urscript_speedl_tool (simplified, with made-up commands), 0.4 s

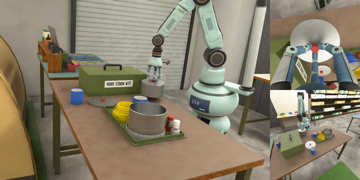R 156 357 1499, 0 100 0, -21 0 -98, 18, tips 0 -17 146, 14 8 146, -15 8 146. Base. Camera 490, 3 28 96, 100 -9 0

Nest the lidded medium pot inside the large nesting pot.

speedl(in_tool([0.107, -0.061, 0.006, 0.00, 0.00, 0.00]), a=5)
rq_move(250)
set_thumb([0.000, 0.000, 0.000])
set_index([0.000, 0.000, 0.000])
set_middle([0.000, 0.000, 0.000])
set_base([0.000, 0.000, 0.000])
